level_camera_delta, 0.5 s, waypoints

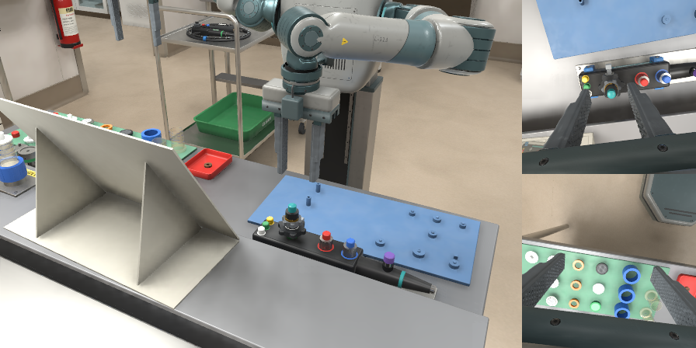R -365 389 1414, 0 100 0, 89 0 -45, 128. L 65 468 786, 0 100 0, 88 0 -47, 55. Base. Camera 1520, -1 52 86, 100 1 0

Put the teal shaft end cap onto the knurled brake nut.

R501500500500500500500 L549464589500501499573 B500501500
